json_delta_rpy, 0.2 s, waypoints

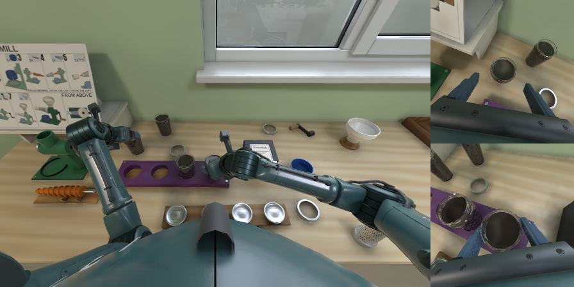R 458 5 82, 56 36 -75, 54 -84 0, 75. L 542 342 129, 65 11 -75, 17 -99 0, 92. Base. Head 0 47. Camera 109 0 562, 68 0 -73, 0 -100 0

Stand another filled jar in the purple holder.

{"right": {"position": {"x": -0.1, "y": 0.1, "z": 0.1}, "rotation": {"roll": 0.2, "pitch": 0.1, "yaw": 0.0}, "grip": 0.78}, "left": {"position": {"x": 0.1, "y": 0.0, "z": 0.1}}, "base": {"forward": -0.2, "left": 0.1, "turn_left": 0.0}, "head": {"pan": 0.1, "tilt": 0.0}}
